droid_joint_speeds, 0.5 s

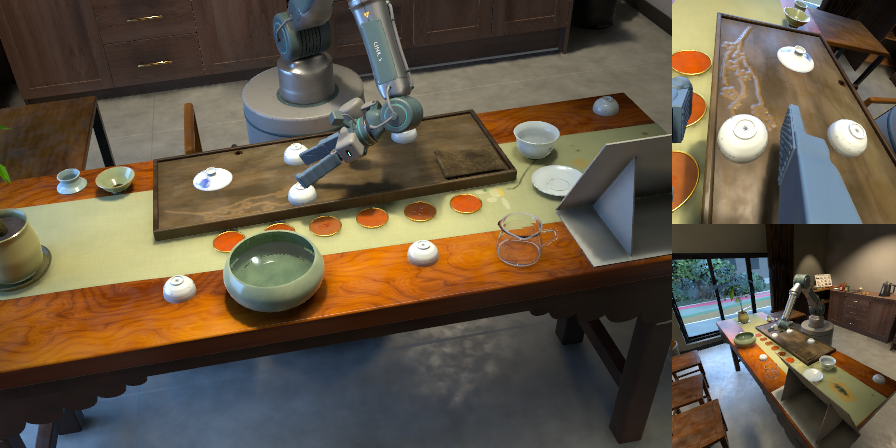R joints 4 38 107 -45 83 -30, 417 -204 81, -57 -66 -50, -77 64 4, 80. Torso joints 47. Base. Camera 1690 -800 977, -70 36 -61, 50 86 -6

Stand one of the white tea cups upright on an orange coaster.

[0.05, 0.16, 0.04, -0.07, -0.16, 0.13, 0.12, 0.000, 0.000, 0.000, 0.000]
